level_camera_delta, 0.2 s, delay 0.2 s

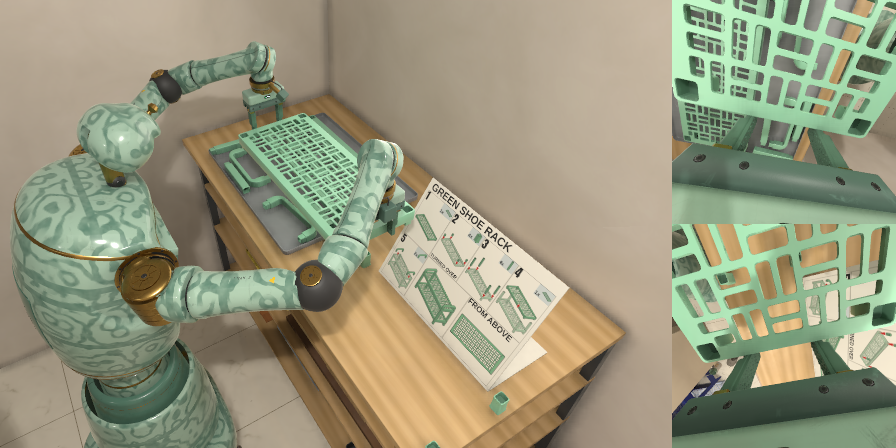R 86 806 829, 1 100 -1, 84 0 54, 70. L -209 803 1295, 0 100 2, -84 1 -54, 70. Base. Camera 1825, -1 68 73, 100 1 0

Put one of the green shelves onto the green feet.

R491499511502500502500 L506499488497499498499 B500490501
